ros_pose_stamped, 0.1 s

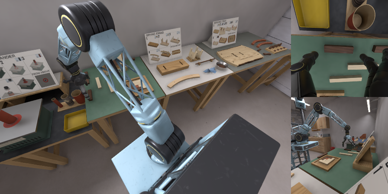R 761 160 74, 2 -2 -100, 96 -29 3, 132, tips 0 -79 176, 30 124 157, 0 76 179, -30 125 157. Base. Camera -1 157 748, 48 -38 -79, -62 -78 0
pose: {position: {x: 0.7611, y: 0.1596, z: 0.0736}, orientation: {x: 0.802, y: 0.598, z: 0.004, w: 0.013}}
gripper: {position: 0.1319}
thumb: {thumb_x: 0.0000, thumb_y: -0.0789, thumb_z: 0.1756}
index: {index_x: 0.0303, index_y: 0.1242, index_z: 0.1570}
middle: {middle_x: 0.0000, middle_y: 0.0763, middle_z: 0.1786}
ring: {ring_x: -0.0303, ring_y: 0.1248, ring_z: 0.1569}
base: {forward: 0.0000, left: 0.0000, turn_left: 0.000}

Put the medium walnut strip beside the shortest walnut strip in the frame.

pose: {position: {x: 0.7612, y: 0.1597, z: 0.0674}, orientation: {x: 0.802, y: 0.597, z: 0.004, w: 0.013}}
gripper: {position: 0.1325}
thumb: {thumb_x: 0.0000, thumb_y: -0.0794, thumb_z: 0.1755}
index: {index_x: 0.0303, index_y: 0.1241, index_z: 0.1570}
middle: {middle_x: 0.0000, middle_y: 0.0762, middle_z: 0.1785}
ring: {ring_x: -0.0303, ring_y: 0.1249, ring_z: 0.1572}
base: {forward: -0.0002, left: 0.0000, turn_left: 0.000}
